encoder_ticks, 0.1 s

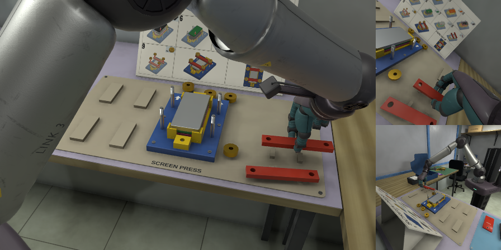R joints 29 42 9 80 37 44 -83, 636 -125 55, 0 0 -100, 81 59 0, 18, tips 15 30 124, 23 64 125, 7 63 125, -10 43 56, -22 42 51. Torso joints 614. Camera 105 -317 503, 58 53 -62, 68 -73 2
2373,2528,2154,2955,2469,2549,1109,18,15,30,124,23,64,125,7,63,125,-10,43,56,-22,42,51,614

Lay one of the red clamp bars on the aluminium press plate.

2342,2479,2128,2956,2467,2581,1152,3,17,51,117,22,54,122,6,54,121,-11,43,56,-21,41,51,613
